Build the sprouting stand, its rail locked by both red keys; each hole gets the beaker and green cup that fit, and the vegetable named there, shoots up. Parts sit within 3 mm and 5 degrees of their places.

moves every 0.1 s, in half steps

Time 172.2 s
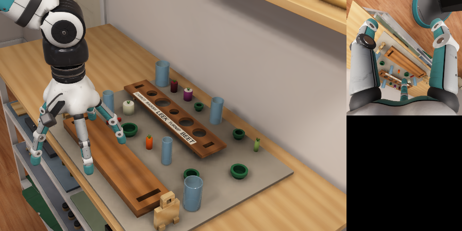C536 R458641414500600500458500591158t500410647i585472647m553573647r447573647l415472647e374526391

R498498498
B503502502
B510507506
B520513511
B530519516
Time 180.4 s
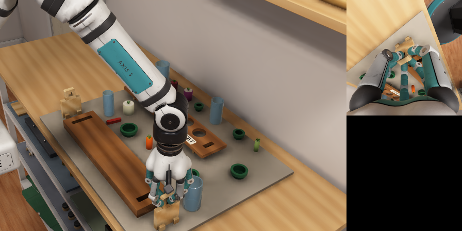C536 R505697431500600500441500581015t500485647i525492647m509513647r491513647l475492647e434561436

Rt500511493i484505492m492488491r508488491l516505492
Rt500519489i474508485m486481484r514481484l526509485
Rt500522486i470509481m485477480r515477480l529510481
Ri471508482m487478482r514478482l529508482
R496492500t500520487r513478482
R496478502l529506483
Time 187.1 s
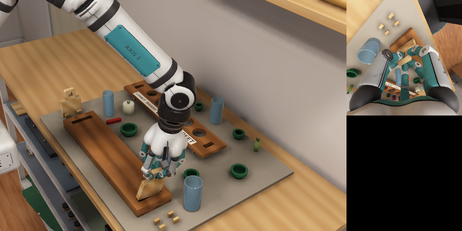C536 R499690447483599503446488583009t500487646i523493646m507511645r495511644l478494646e434561441

R491506509493498491500
R489508507493498491500
R488510505495500488500
R487510505495500488500
R486510503495500490500i472508483m487478482r512478482l529507481
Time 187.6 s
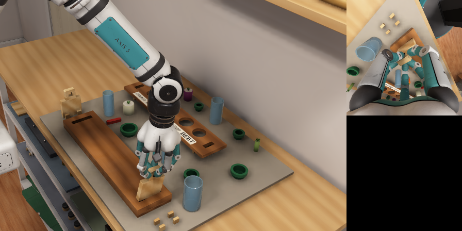C536 R497691448492600497444498583009t500487646i523493646m507510644r495511644l478494646e430558443

R486512501497498490500
R486514501499498490500
R484516502497500490500
R484518500497500492500
R484522498497500492500m486479482l528507482
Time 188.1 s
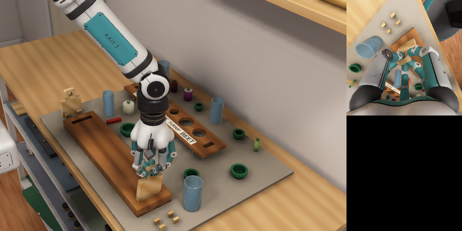C536 R495691449501600494444505583009t500487646i522493645m506510644r495511644l477494646e425555444

R504498496500500502500
hold
hold
hold
hold
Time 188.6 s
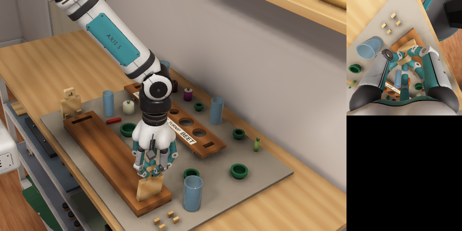C536 R496691449498600495444503583009t500487646i523494646m506510644r495511644l477494646e426556444

R498500498500500500500
R498496498
R500488498t500521486i472508482
R501482494504500502500
R505482489511502505500
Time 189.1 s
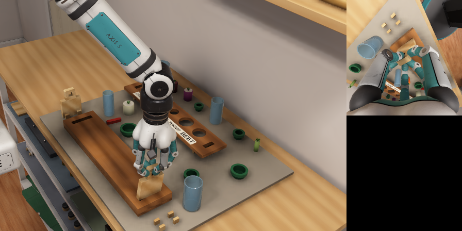C536 R496689448496600497444500583009t500487646i523494646m506511644r495511644l477494646e425556443

R506486485515502508500
R510490485517502512500
R508492485515502510500
R503498490509502507500
R501498494505502506500
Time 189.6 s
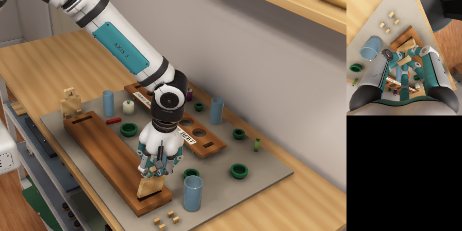C536 R498688446488599509447486583009t500487646i523494646m506510644r495511644l477494646e429558439

R498498498502500502500
R498498498
hold
hold
Ri471507482r513479483l528508483
hold
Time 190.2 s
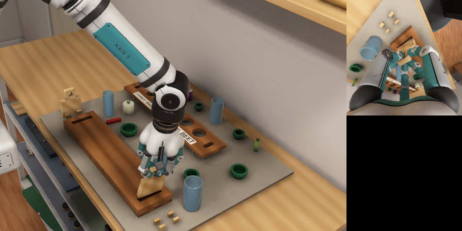C536 R498688445488599510446485583009t500487646i523494646m506510644r495511644l477494646e430558439

R498500500500500502500
R498506498502498504500
R498510498502498504500
R498508498
R498506498
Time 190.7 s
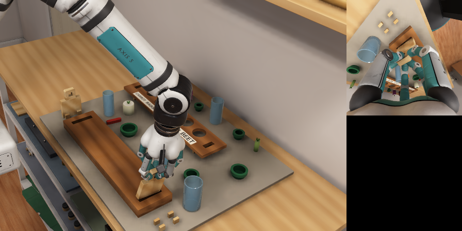C536 R498690445485598511446483583009t500487646i523494646m506510644r495511644l477494646e432559439

R498506498
hold
R502500498
R504500498
R504502498
